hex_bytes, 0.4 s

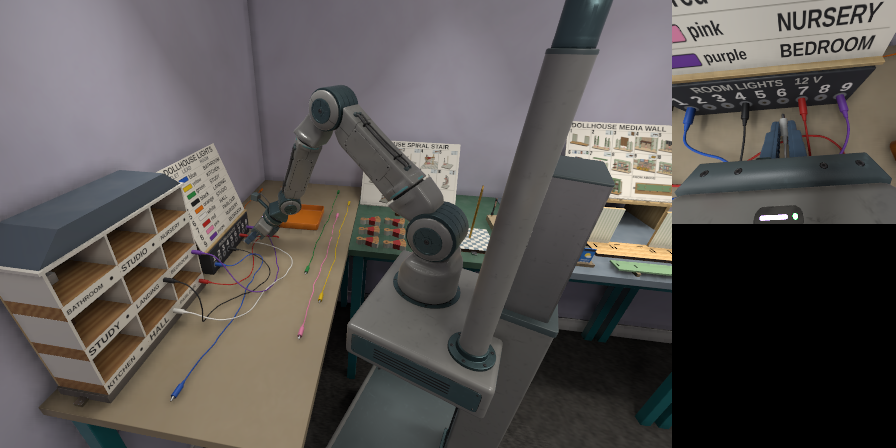R -295 588 938, -69 72 12, 16 0 99, 11. Base. Camera 1426, 1 49 87, 100 -2 0

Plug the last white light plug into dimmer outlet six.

8C680588D7EC81C810FFF800800800
